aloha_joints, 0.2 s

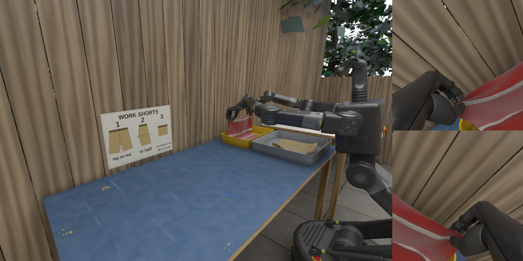R joints 95 18 -68 59 43 -65 42, 766 -130 184, 27 0 -96, 96 -2 27, 3, tips 15 35 124, 24 51 126, 4 55 126, -13 47 122, -28 49 109. L joints 101 16 -81 56 51 -59 46, 772 107 176, 28 0 -96, -96 1 -28, 4, tips 17 -40 123, 22 -59 126, 4 -58 127, -13 -50 122, -27 -52 109. Torso joints 199. Base. Camera -107 1299 491, 71 -66 -26, -69 -73 -3
[1.758, 0.287, -1.417, 0.971, 0.888, -1.022, 0.800, 0.04, 0.017, -0.040, 0.123, 0.022, -0.059, 0.126, 0.004, -0.058, 0.127, -0.013, -0.050, 0.122, -0.027, -0.052, 0.109, 1.663, 0.317, -1.188, 1.029, 0.742, -1.133, 0.735, 0.03, 0.015, 0.035, 0.124, 0.024, 0.051, 0.126, 0.004, 0.055, 0.126, -0.013, 0.047, 0.122, -0.028, 0.049, 0.109, 0.199, 0.000, 0.000, 0.000]

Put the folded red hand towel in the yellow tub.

[1.749, 0.274, -1.417, 0.944, 0.884, -1.004, 0.791, 0.00, 0.018, -0.060, 0.114, 0.020, -0.042, 0.120, 0.004, -0.049, 0.122, -0.013, -0.050, 0.122, -0.027, -0.052, 0.109, 1.657, 0.304, -1.189, 0.998, 0.738, -1.110, 0.725, 0.00, 0.018, 0.063, 0.112, 0.019, 0.034, 0.118, 0.004, 0.046, 0.121, -0.013, 0.047, 0.122, -0.028, 0.050, 0.109, 0.199, 0.000, 0.000, 0.000]
